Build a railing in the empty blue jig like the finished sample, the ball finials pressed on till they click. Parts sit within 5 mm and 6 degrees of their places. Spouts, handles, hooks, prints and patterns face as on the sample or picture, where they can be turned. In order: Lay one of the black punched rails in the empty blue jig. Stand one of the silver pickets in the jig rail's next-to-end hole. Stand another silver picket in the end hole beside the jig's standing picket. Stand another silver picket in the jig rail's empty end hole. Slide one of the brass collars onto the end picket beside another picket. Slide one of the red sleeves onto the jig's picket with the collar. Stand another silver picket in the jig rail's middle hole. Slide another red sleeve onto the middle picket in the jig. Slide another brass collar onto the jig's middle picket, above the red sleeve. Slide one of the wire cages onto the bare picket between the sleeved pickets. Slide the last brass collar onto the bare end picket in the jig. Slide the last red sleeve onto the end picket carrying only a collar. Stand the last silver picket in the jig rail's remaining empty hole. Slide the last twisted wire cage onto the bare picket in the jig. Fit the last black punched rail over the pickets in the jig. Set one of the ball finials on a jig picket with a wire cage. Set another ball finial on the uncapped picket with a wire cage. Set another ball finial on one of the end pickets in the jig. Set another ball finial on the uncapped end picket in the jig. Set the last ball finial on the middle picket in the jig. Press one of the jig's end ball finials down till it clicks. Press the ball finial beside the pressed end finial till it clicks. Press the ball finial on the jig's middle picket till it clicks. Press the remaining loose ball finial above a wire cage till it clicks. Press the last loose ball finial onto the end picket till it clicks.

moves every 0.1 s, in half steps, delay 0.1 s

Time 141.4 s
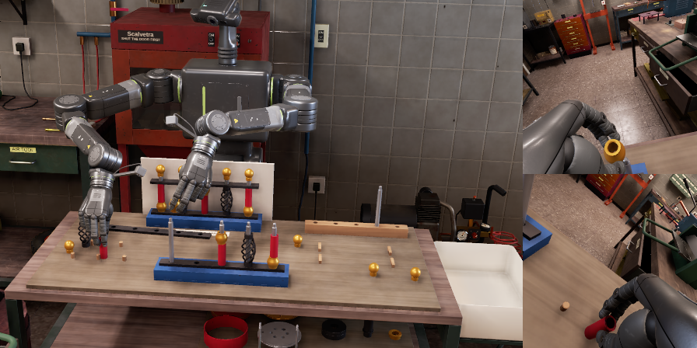C520 R400701654500600495493495400012t515531625i523558626m506558625r490543556l478542551e360640747 L452664632459591491488505599023t515475625i524437626m506437625r489458556l478458551e532626711

hold
L506496501
L508496502
hold
hold
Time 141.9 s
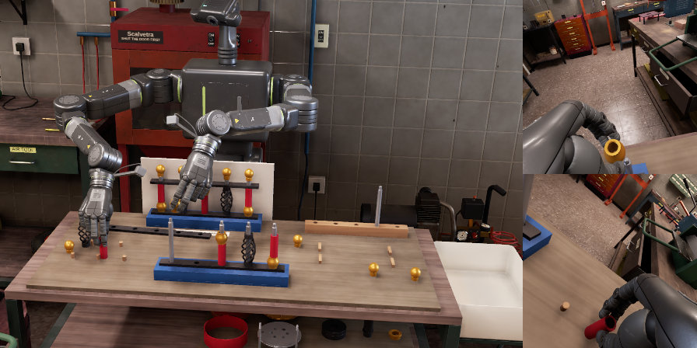C520 R400701654500600495493495400012t515531625i523558626m506558625r490543556l478542551e360640747 L453664632459591491488505599023t515475625i524437626m506437625r489458556l478458551e533626711

hold
L495504503
L486510504
L482512504
L483510503
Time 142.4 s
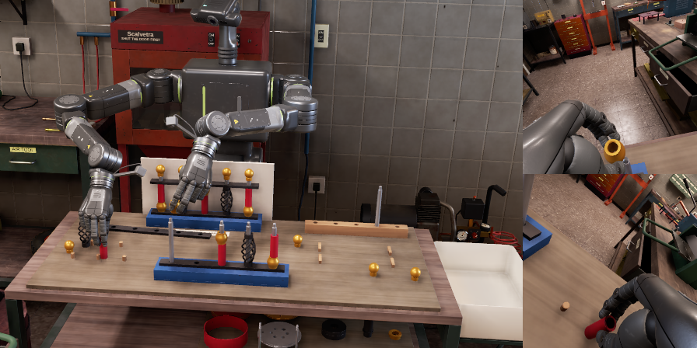C520 R400701654500600495493495400012t515531625i523558626m506558625r490543556l478542551e360640747 L451665632459591491488505599023t515475625i524437626m506437625r489458556l478458551e531627711

L490510504
L499512503
L502516503
L504518502e497504499
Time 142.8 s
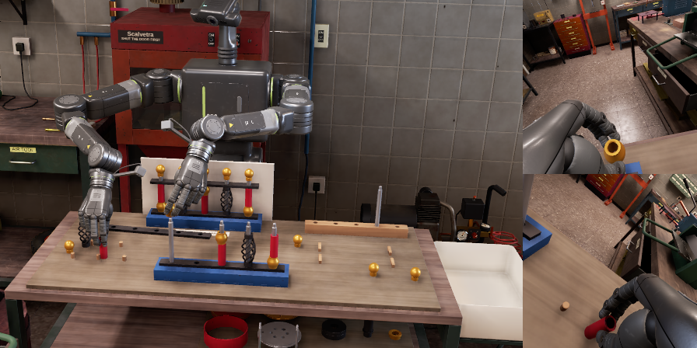C520 R400701654500600495493495400012t515531625i523558626m506558625r490543556l478542551e360640747 L449668633459591491488505599023t515475625i524437626m506437625r489458556l478458551e530629711

L502520503
L502522503
L502530503
L503538501
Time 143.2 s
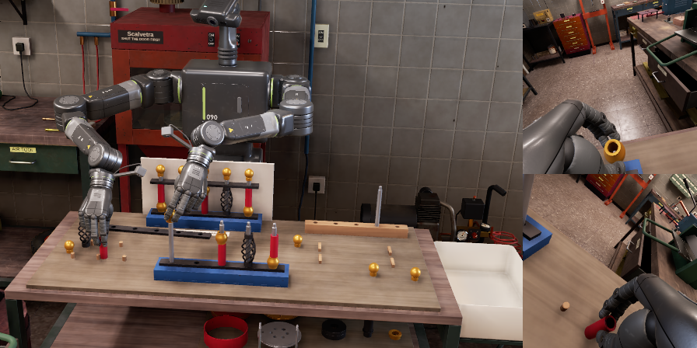C520 R400701654500600495493495400012t515531625i523558626m506558625r490543556l478542551e360640747 L449672633459591491488505599023t515475625i524437626m506437625r489458556l478458551e530630711

L504546500
L503554501t503486497i498510497m501503499
L502562503
L501564502
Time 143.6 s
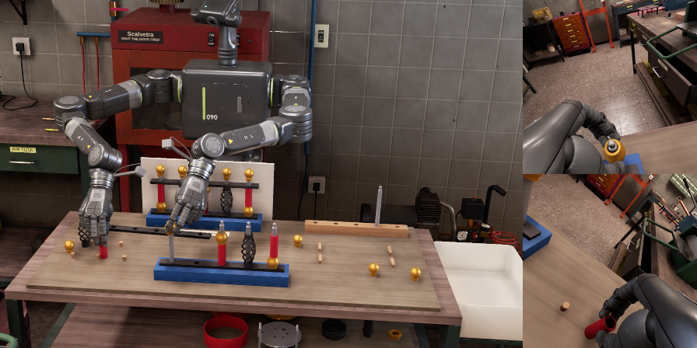C520 R400701654500600495493495400012t515531625i523558626m506558625r490543556l478542551e360640747 L449682632459591491488505599023t515475625i524437626m506437625r489458556l478458551e529636711

L502566503e487532501
L504564502
L502554503
L504540502
